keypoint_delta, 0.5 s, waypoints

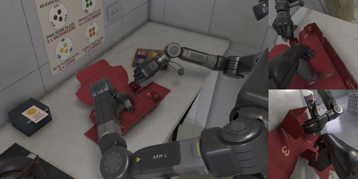R 14 718 956, -61 78 10, -48 -28 -83, 10, tips 16 30 105, 18 67 108, 7 43 67, -10 41 59, -22 41 53. L -37 760 797, 0 100 1, -61 1 -79, 65, tips 15 -7 124, 21 -86 126, 4 -88 125, -13 -87 121, -28 -89 109. Base. Camera 777, 0 62 79, 100 0 0

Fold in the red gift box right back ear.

R514471500509506518489495484t500485502i499511499m500500506r500499506l500500504 L501515501496498490501502498t501500500i500499499m499495501r500499500
